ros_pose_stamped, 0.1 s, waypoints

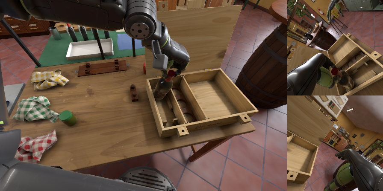R 404 -443 227, 41 4 -91, 90 11 41, 96, tips 15 -12 123, 21 106 124, 4 106 125, -13 107 122, -28 104 102. L 428 -23 228, 17 6 -98, -37 93 0, 8, tips 16 -31 124, 15 -64 125, 7 -45 63, -10 -43 56, -22 -41 51. Base. Head 10 52. Camera 95 11 525, 61 11 -79, 17 -98 0
right_pose: {position: {x: 0.4040, y: -0.4433, z: 0.2270}, orientation: {x: 0.650, y: 0.730, z: 0.155, w: 0.143}}
right_gripper: {position: 0.0960}
right_thumb: {thumb_x: 0.0150, thumb_y: -0.0121, thumb_z: 0.1231}
right_index: {index_x: 0.0211, index_y: 0.1057, index_z: 0.1242}
right_middle: {middle_x: 0.0040, middle_y: 0.1064, middle_z: 0.1253}
right_ring: {ring_x: -0.0125, ring_y: 0.1067, ring_z: 0.1216}
right_little: {little_x: -0.0281, little_y: 0.1044, little_z: 0.1022}
left_pose: {position: {x: 0.4281, y: -0.0232, z: 0.2276}, orientation: {x: -0.189, y: 0.978, z: 0.016, w: 0.088}}
left_gripper: {position: 0.0081}
left_thumb: {thumb_x: 0.0161, thumb_y: -0.0312, thumb_z: 0.1241}
left_index: {index_x: 0.0151, index_y: -0.0638, index_z: 0.1251}
left_middle: {middle_x: 0.0065, middle_y: -0.0446, middle_z: 0.0627}
left_ring: {ring_x: -0.0100, ring_y: -0.0433, ring_z: 0.0558}
left_little: {little_x: -0.0218, little_y: -0.0415, little_z: 0.0508}
base: {forward: 0.0000, left: 0.0000, turn_left: 0.000}
head: {pan: 0.176, tilt: 0.908}

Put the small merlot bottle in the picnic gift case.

right_pose: {position: {x: 0.4042, y: -0.4432, z: 0.2269}, orientation: {x: 0.652, y: 0.728, z: 0.155, w: 0.144}}
right_thumb: {thumb_x: 0.0149, thumb_y: -0.0120, thumb_z: 0.1231}
right_index: {index_x: 0.0211, index_y: 0.1056, index_z: 0.1243}
right_ring: {ring_x: -0.0126, ring_y: 0.1067, ring_z: 0.1216}
left_pose: {position: {x: 0.4252, y: -0.0250, z: 0.2264}, orientation: {x: -0.189, y: 0.979, z: 0.014, w: 0.078}}
left_gripper: {position: 0.0000}
left_thumb: {thumb_x: 0.0201, thumb_y: -0.0632, thumb_z: 0.1100}
left_index: {index_x: 0.0220, index_y: -0.0312, index_z: 0.1094}
left_middle: {middle_x: 0.0065, middle_y: -0.0445, middle_z: 0.0630}
left_ring: {ring_x: -0.0102, ring_y: -0.0435, ring_z: 0.0556}
left_little: {little_x: -0.0214, little_y: -0.0415, little_z: 0.0508}
